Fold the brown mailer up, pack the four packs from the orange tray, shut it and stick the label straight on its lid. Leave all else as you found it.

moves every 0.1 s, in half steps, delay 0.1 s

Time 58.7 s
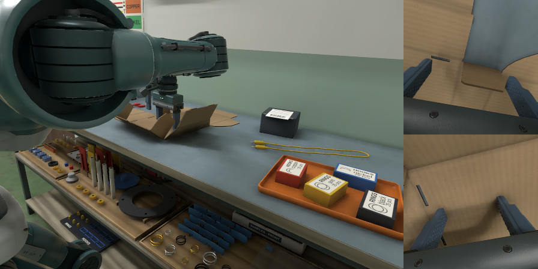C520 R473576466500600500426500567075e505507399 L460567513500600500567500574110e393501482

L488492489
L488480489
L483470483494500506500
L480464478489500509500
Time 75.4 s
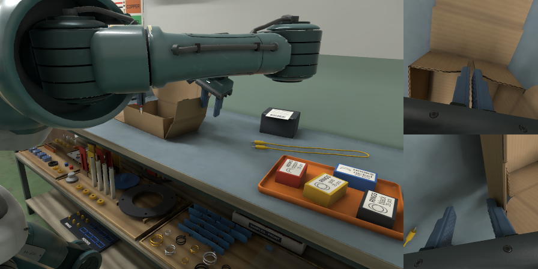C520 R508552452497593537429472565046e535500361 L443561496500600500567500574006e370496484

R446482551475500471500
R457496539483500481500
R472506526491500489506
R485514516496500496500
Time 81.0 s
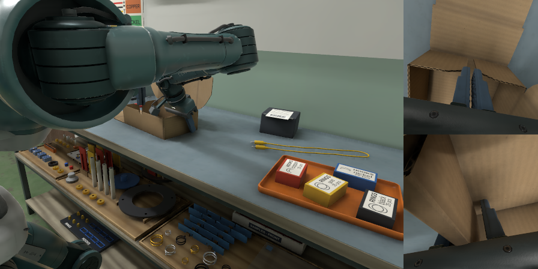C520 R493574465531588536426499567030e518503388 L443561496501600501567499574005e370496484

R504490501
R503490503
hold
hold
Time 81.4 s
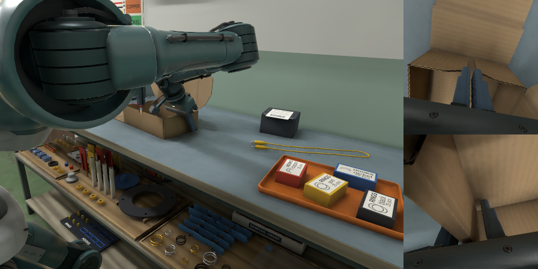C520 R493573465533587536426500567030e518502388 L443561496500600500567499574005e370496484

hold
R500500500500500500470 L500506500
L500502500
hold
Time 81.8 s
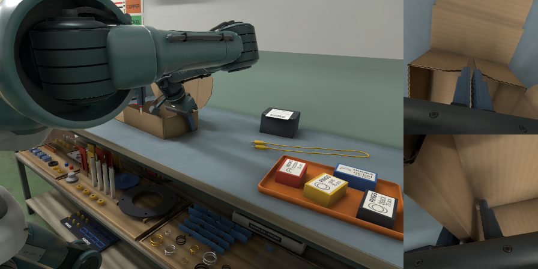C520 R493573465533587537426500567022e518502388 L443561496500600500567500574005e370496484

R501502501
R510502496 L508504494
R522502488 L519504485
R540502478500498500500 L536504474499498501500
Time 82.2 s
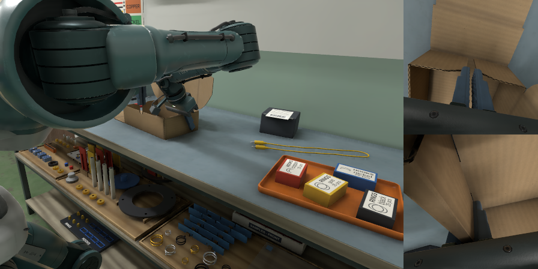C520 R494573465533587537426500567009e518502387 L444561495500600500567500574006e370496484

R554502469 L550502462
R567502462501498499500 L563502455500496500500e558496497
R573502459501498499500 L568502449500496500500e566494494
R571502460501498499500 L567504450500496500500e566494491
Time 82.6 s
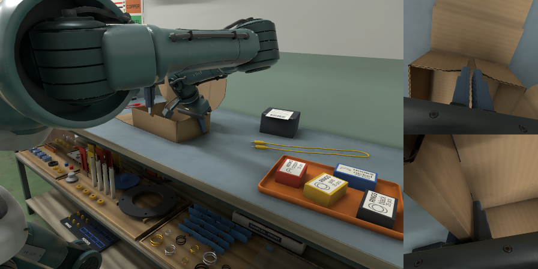C520 R506573458532587538424500565009e525501379 L455561487500600500566500575006e379495484

R564502464501498499500 L560504455
R546502475 L542502468499498499500
R529502484 L528502479499498499500
R515502493 L512504490
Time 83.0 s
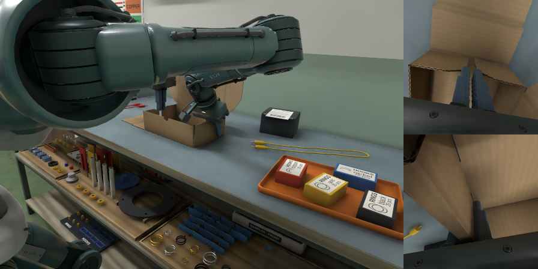C520 R517573451531587539423500563009e532500367 L466561479500600500564500577006e391495482

L504504496
hold
hold
R503500503501502499526
R503494503500502500531 L499496501499496501494
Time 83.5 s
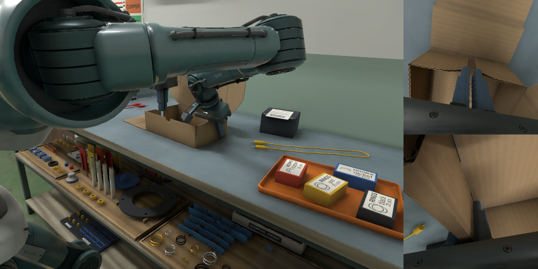C520 R518573450531587538423500563009e533500366 L467561478501600500564500577006e392495481

R503480503 L490464510499478501500
R497460500499502501532 L479430522500456500500
R481428488481502515500 L467440529500444500500e463468501
R461404480463500531500 L460474534500440500500e462480502
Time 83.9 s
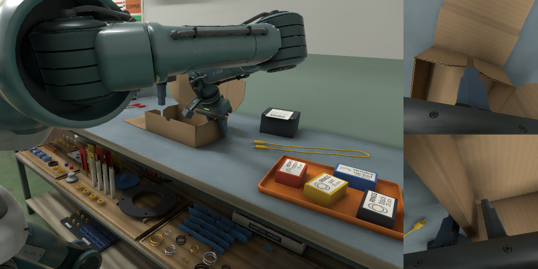C520 R518569450531587538423500564037e533498365 L465554480500600500551500586000e390492481

R425420486453498541500 L459504538500440500500e460492504
R400462498453498541500 L457516539500440500500
R408530507463498531500 L456520538500440500500
R438584507476500519500 L453520538500440500500
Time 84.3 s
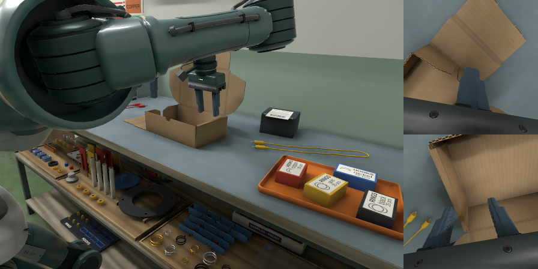C520 R506554448509599510423500564051e528491373 L457552487500600500510500599000e382489482

R470602502 L456518538500440500500
R490588502 L456520538500438500500
R500562500 L453524538500438500500e463506501
R500542500 L451530539500440500500e466508501
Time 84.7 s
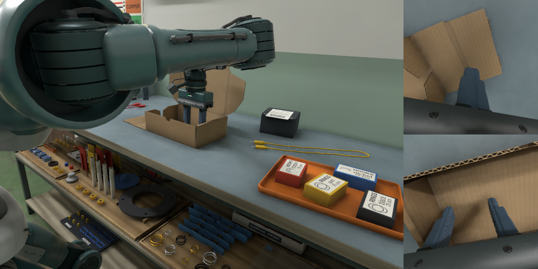C520 R497571449500600500423500564051e524501380 L447556495500600500467500594000e373492483

R501528501 L449544545500442500500e463518501
R500526500 L446560545500444500500e468528502
R500528500 L461570535500460500500e479528502
R500528500499500501500 L482570519500476500500e493522502
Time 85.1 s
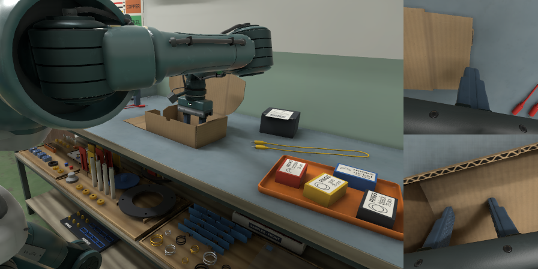C520 R497576449501600500423500564051e524503381 L436565504500600500431500572000e366495483

L496552507
L503530503
L504518501
L501514501
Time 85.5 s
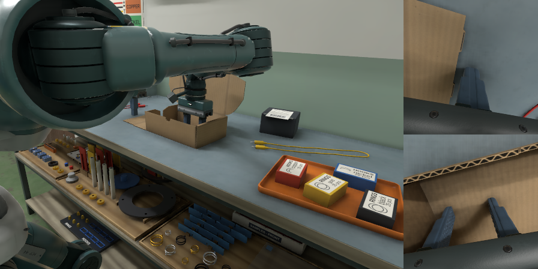C520 R497576449500600500423500564051e524503381 L434575506500600500423500564000e366499484

hold
R500528500
L501508501499500501500
hold
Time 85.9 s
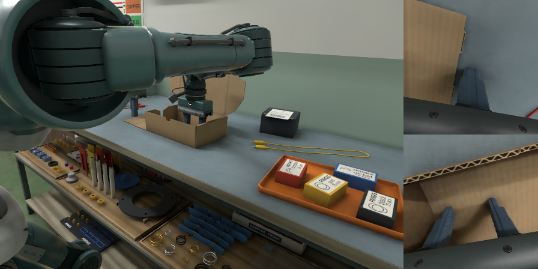C520 R497576449500600500423500564051e524503381 L434576506500600501423500564000e366499484

hold
L507506496
L513504493
L518504487
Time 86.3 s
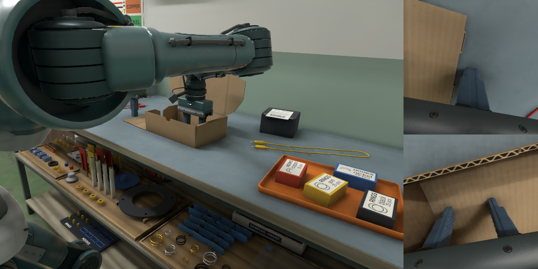C520 R497576449500600500423500564051e524503381 L434576506500600501423499564000e366499484

L518504487
L513500493
L507492498
L508482497
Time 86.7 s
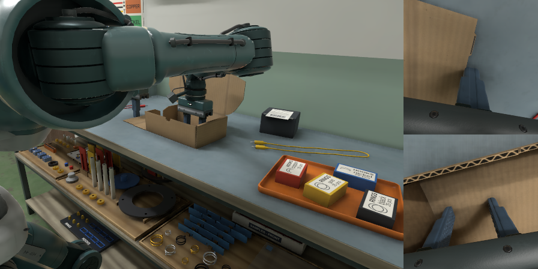C520 R497576449500600500423500564051e524503381 L436576504499600501423499564000e368499484

L510474496
L513470493
L515466490
L521466487
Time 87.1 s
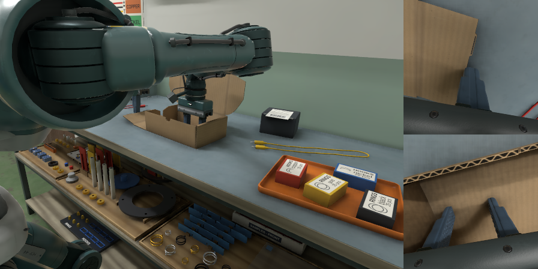C520 R497576449500600500423500564051e524503381 L437571503499600501423499564000e368498484

L525466482
L526470481
L525474482
L513480493
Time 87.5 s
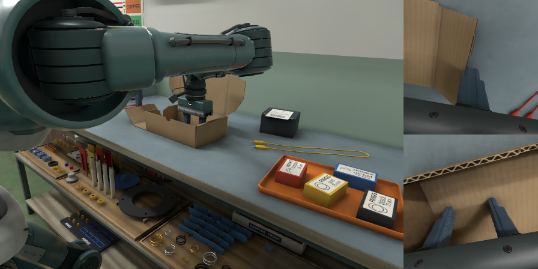C520 R497576449500600500423500564051e524503381 L440563501499600501423499564000e369495483

L496490507497500497500e489492497
L471528528491500489500e465514499
L457568539484500482500e448538500
L470582529481500479500
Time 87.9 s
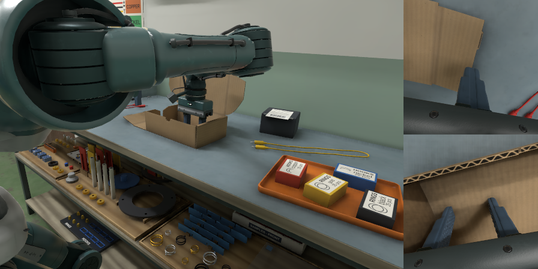C520 R497576449500600500423500564051e524504381 L438565503504600497423505564000e367494483

L493568510482500478500
L506538500
L501516501496500496500
hold
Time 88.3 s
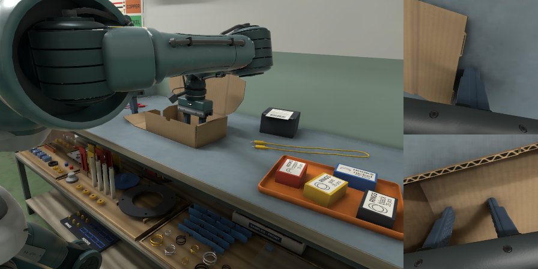C520 R497576449500600500423500564051e524503381 L435576505516598487425520563000e360503483

hold
L510508496494500494500
L515508490490500488500
L518504487487502485500
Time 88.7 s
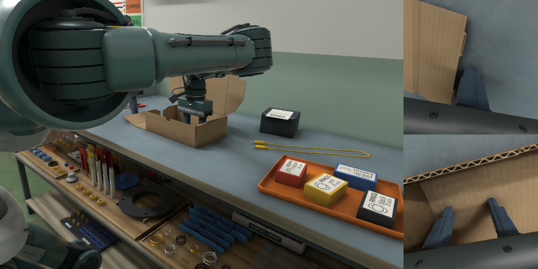C520 R497576449500600500423500564051e524503381 L436576505518597485425524562000e360503483

L517498488487502485500
L514490491485500483500
L511484494484500482510
L514482491481500479500
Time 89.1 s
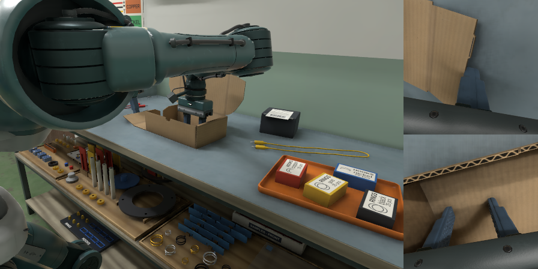C520 R497576449500600500423500564051e524503381 L438574503529593476429538559000e358505483

L518482490481500479520
L524488484485502483500
L522484485493500490518
L523464497503496494500
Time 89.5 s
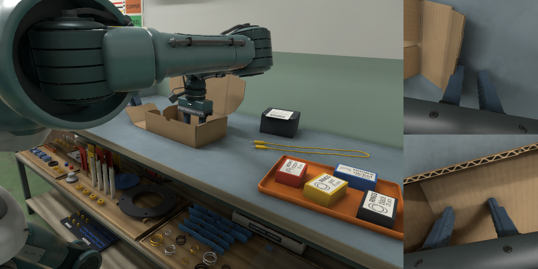C520 R497576449500600500423500564051e524503381 L441570500541585466435553555026e355508482

L526440511513492495519e494466497
L541428509515490493500
L559428496514490491519
L577440482514490488500
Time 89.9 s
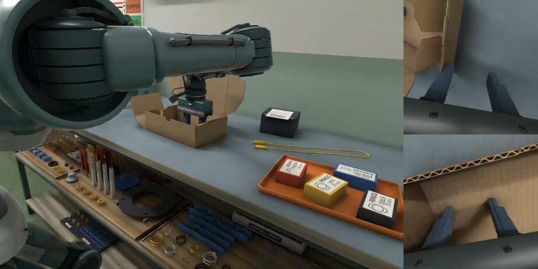C520 R497576449500600500423500564051e524503381 L447558501546585475434552555054e355503482

L586456474512488487519
L591482462505490486500
L591504454498492482508e543500507
L568522460494496486500
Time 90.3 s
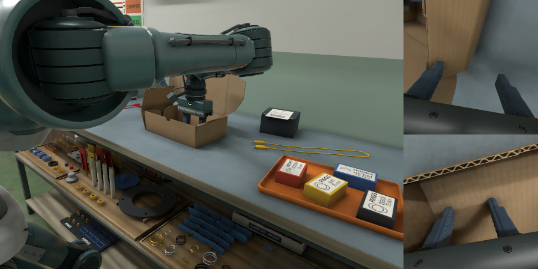C520 R497576449500600500423500564051e524503381 L465550494556582484436554554081e361500483

L543526472494498492495
L531524479500500500500
L528524479507500507490
L525520482516500515500
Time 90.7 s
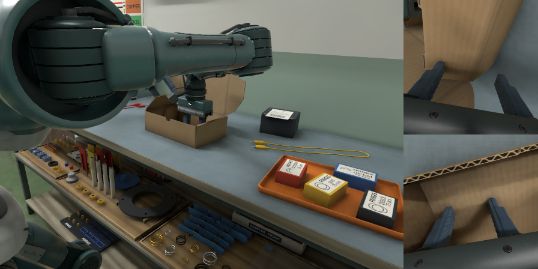C520 R497576449500600500423500564051e524503381 L474554487560579484437558552072e367501484

L519524485520498522493
L517524488530498529500
L513526493540496533494e573446487
L508528497547496531500e576444481
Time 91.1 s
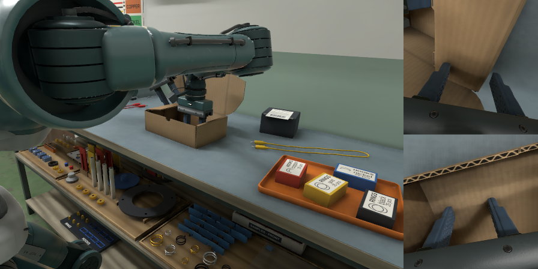C520 R497576449500600500423500564051e524503381 L478558484546589500429537560056e377495484

L501532501546496527492
L499534504539496520500
L501538501533498512489
L503540503523500502500
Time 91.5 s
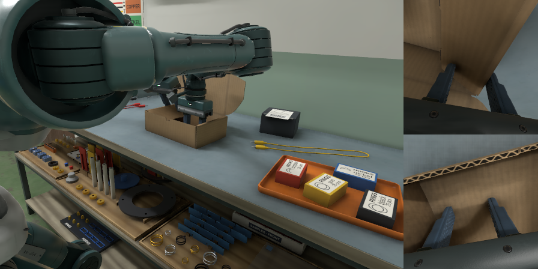C520 R497576449500600500423500564051e524503381 L477562484530590531423504564044e391486480

L506540497511502494491
L504538498503502494500
L503532497497502497490
L499524501497500500500
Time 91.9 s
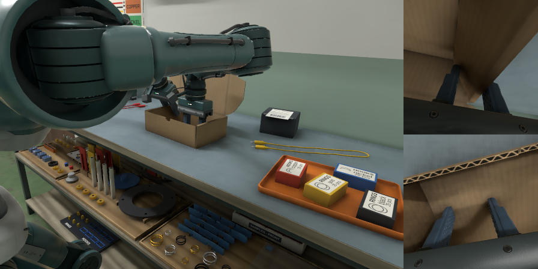C520 R497576449500600500423500564051e524503381 L476567486532586540423499564029e393487480

L500516500497500500490
L497512503497500500490
L497510503497502500490
L496508504497502503490
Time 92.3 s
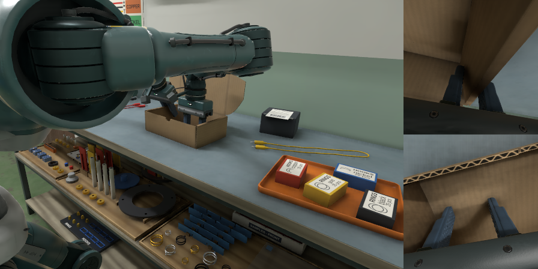C520 R497576449500600500423500564051e524503381 L475567487533586539423501564020e391488480

L496508504499500504490e503492497
L497506503500500506491e506492497
L497506503502500504492
L499504501502500504492
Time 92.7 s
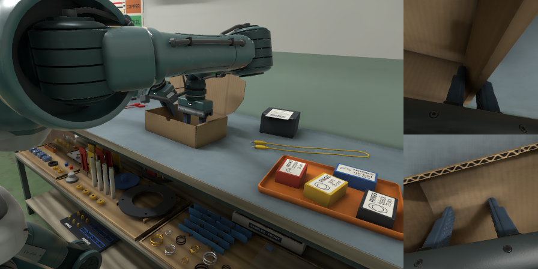C520 R497576449500600500423500564051e524503381 L475567487534586538423502564016e390487480

L499502501502500504493
L500500500500502506494
L500500500500502506494
L501500499500500503495
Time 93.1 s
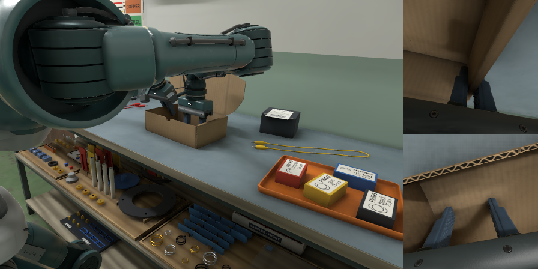C520 R497576449500600500423500564051e524503381 L474567487533586538423501564009e390487480

L503500497
hold
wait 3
L501510499497500500508
L500520500
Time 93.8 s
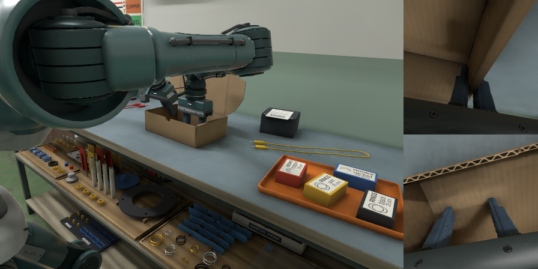C520 R497576449500600500423500564051e524503381 L474567487532586539423499564009e391487480

L499532501
L499542501497500500508
L500550500
L500546500
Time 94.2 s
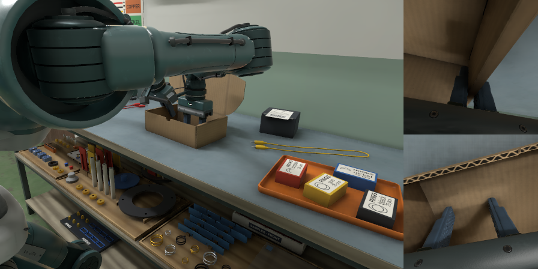C520 R497576449500600500423500564051e524503381 L474569487533586539423500564010e391488481

L500542500
L499536501499500501500
L500532503
L500532503
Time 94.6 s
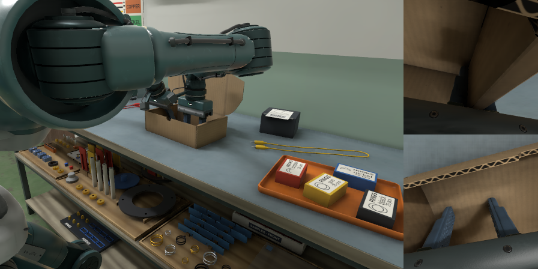C520 R497576449500600500423500564051e524503381 L474573487532586539423500564010e392491481

Le506508500
L500530503500500500514
hold
L500532503
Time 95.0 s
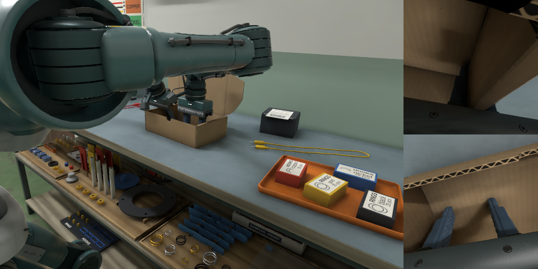C520 R497576449501600500423500564051e524504381 L474574487532587538423500564010e392490481

L502532504
L500534506
L500534506
L500536506
